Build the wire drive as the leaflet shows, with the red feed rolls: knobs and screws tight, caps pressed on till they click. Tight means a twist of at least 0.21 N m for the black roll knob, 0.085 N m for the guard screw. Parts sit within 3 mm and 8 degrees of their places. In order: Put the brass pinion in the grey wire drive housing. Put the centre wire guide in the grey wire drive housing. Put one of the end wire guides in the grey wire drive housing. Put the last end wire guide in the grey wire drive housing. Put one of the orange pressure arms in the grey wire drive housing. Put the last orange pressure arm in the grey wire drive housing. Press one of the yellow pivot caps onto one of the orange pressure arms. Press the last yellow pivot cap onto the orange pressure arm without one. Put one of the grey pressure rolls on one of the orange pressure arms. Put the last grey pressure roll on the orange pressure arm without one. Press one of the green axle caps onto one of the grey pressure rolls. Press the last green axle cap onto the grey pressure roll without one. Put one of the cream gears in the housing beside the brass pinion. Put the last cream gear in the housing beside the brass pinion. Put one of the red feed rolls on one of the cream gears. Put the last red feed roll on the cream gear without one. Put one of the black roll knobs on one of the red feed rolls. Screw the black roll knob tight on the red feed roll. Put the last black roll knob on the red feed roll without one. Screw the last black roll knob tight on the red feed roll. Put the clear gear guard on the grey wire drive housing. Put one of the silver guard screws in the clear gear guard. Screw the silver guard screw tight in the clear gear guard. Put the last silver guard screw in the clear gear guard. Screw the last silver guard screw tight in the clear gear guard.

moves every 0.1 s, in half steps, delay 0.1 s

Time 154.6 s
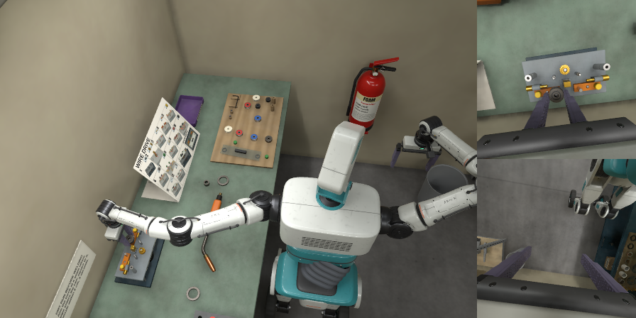C555 R653850475500600500401500516128e678773405 L356876409500600500485500401037e427805386

hold
L501512502
L501524502
L500522500
L500514500
L500508500
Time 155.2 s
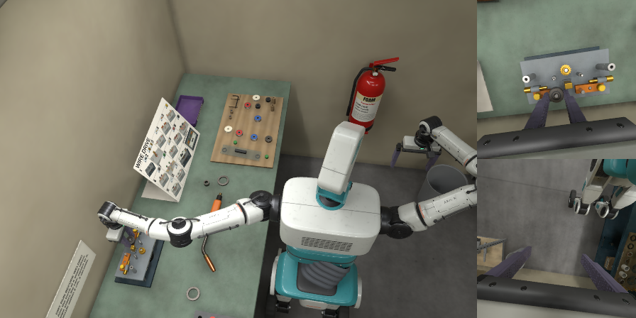C555 R653850475500600500401500516128e678773405 L356880410500600500485500401037e427807386

hold
hold
L500500500500500500514
L500500500500500500512
hold
hold
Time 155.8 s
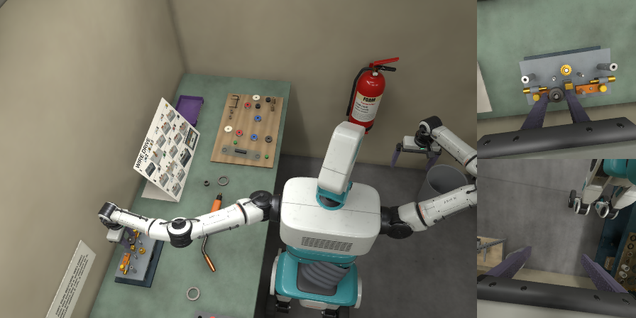C555 R653850475500600500401500516128e678773405 L356881410500600500485500401049e427807386

L499496498
L499476498
L503450501
L511426508
L521418521
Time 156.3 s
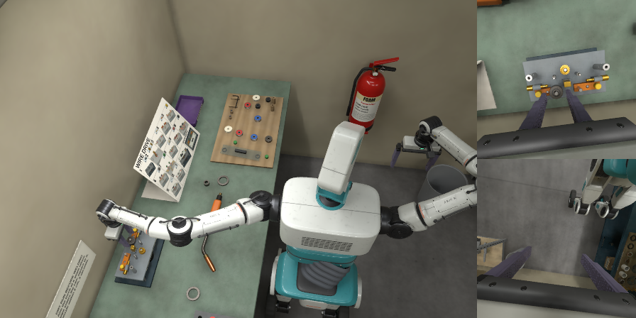C555 R653850475500600500401500516128e678773405 L357868411500600500485500401049e428803386

L546448545e519456484
L570486566e523466474
L582506578
L587512585
L591516587
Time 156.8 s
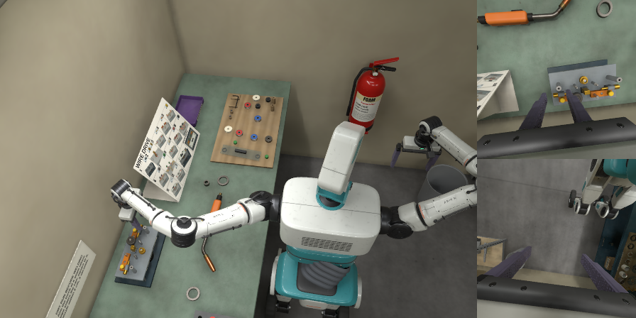C555 R653850475500600500401500516128e678773405 L375865428499600500485499401049e433794380

L592516589
L592516587
L591516587
L591516587
L591516587
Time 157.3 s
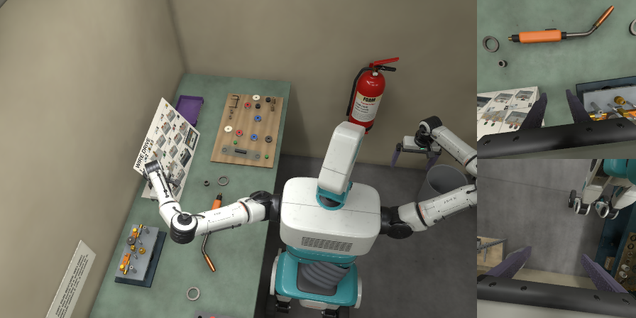C555 R653850475500600500401500516128e678773405 L400869452499600500485499401049e432792385

L591514587
L591514587
L590516586
L590516586
L590514586e472542585
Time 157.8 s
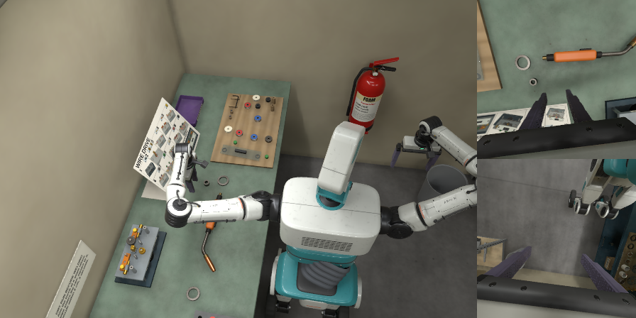C555 R653850475500600500401500516128e678773405 L428874479499600499485499401049e425795402

L590514586e474556590
L588516586502502499500e481570600
L590516586
L590514586
L587516585
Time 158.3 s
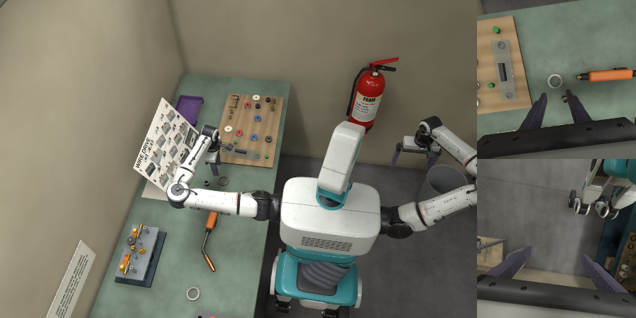C555 R653850475500600500401500516128e678773405 L450877501500600500484500401049e421817432

L588516586
L591514587
L592514587500500500500e571554610
L592516585e572522599
L590514586e570498586
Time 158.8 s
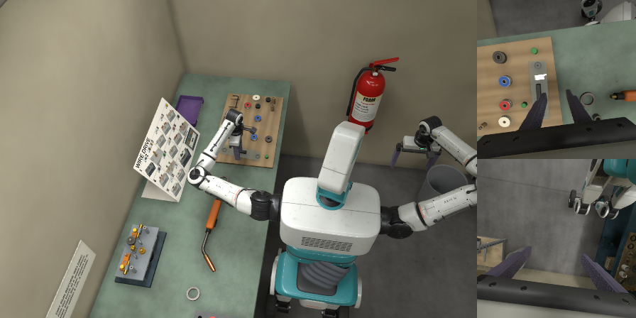C555 R653850475500600500401500516128e678773405 L475881525500600499485499401049e438836464

L590514586e578498580
L591516587e589502575
L590518586e595496568
L583516580e596494556
L571518570e590494544
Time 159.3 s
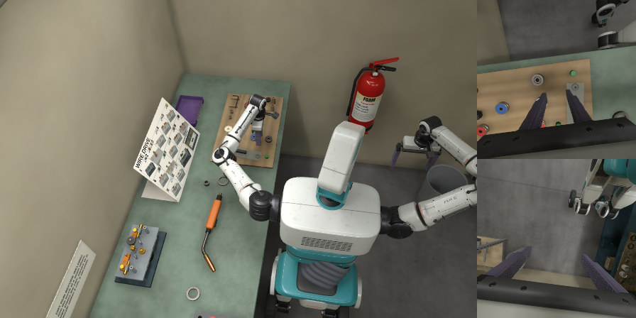C555 R653850475500600500401500516128e678773405 L500885548500600498485498401049e464834485

L547532546e561500526
L524540526
L506528513
L500510504
hold
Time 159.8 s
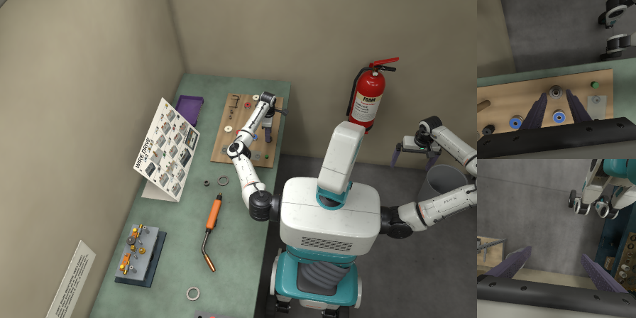C555 R653850475500600500401500516128e678773405 L507892555500600499484499401049e474835489

hold
L498516501
L498528501
L498530501
L499524503
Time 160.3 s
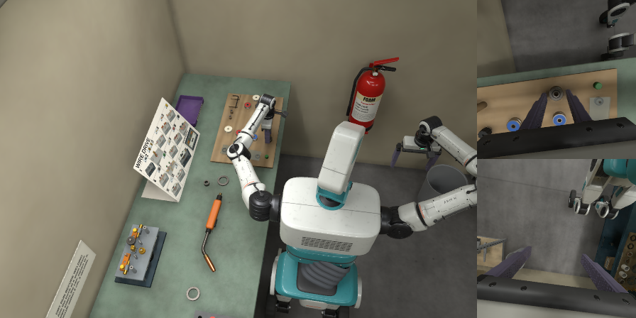C555 R653850475500600500401500516128e679773405 L506896555500600500485500401049e474837488

L500514500
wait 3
L500500500500500500460
L500500500500500500460
L500500500500500500460
hold
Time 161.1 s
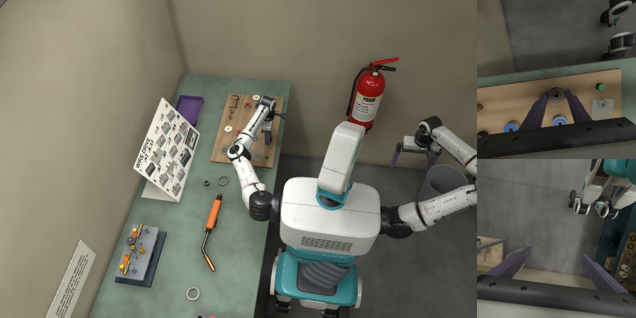C555 R653850475500600500401500516128e678773405 L506898555500600500484500401049e474838488

L500500500500500500460
L500500500500500500490
L497486499500500500490
L493460495500500500490
L477446475
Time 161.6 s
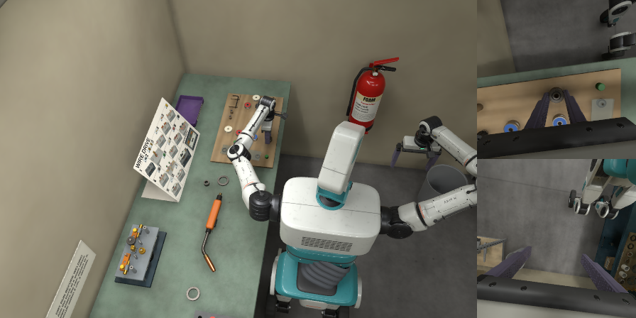C555 R653850475500600500401500516128e678773405 L506896555500600500484500401037e473837488

L450452446
L426466425
L416478412e391496435
L413484406e395492424
L410486405497500499500e404490415
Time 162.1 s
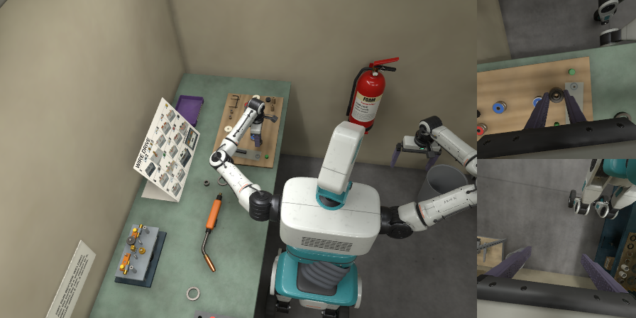C555 R653850475500600500401500516128e679773405 L489886537500600501484501401037e446836473

L410486405e412480409
L410486405e420468403
L411484407e428454395
L411484407e437438386
L410484405e450424378
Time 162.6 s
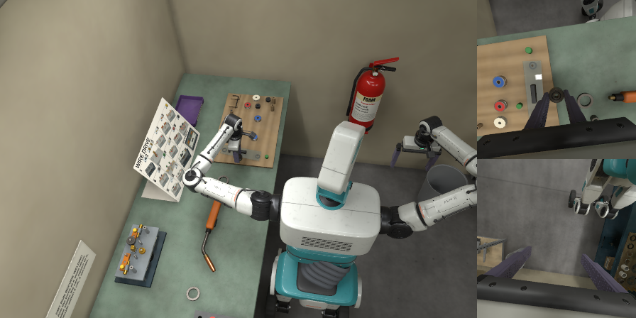C555 R653850475500600500401500516128e679774405 L464882511500600501484501401037e425825443

L410484405
L411486407
L413486406
L411484407
L411482407
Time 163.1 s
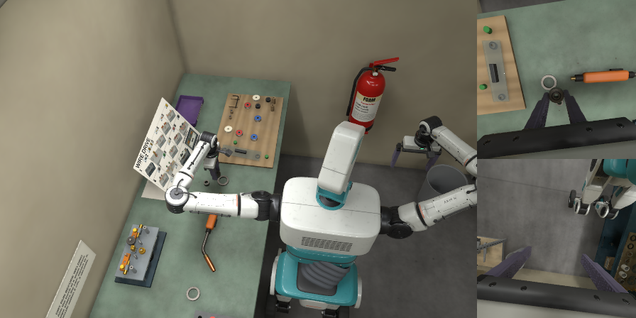C555 R653850475500600500401500516128e679773405 L439878485500600500484500401037e422801409

L412484409e528464400
L412484409
L411484407
L411484407
L411484407
